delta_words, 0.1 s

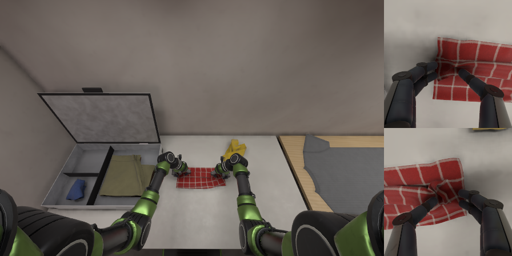R 183 953 339, 0 100 0, 100 0 -1, 39, tips 0 -28 145, 12 28 147, -12 28 147. L -70 953 352, 0 100 1, 100 0 -2, 40, tips 0 29 145, 12 -28 146, -12 -28 147. Base. Head 0 52. Camera 979, 0 79 62, 100 0 0

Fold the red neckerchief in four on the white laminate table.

R up 4 open 9t500493500i500506500m500506500 L up 3 open 10t500507500i500493500m500493500 B500500500
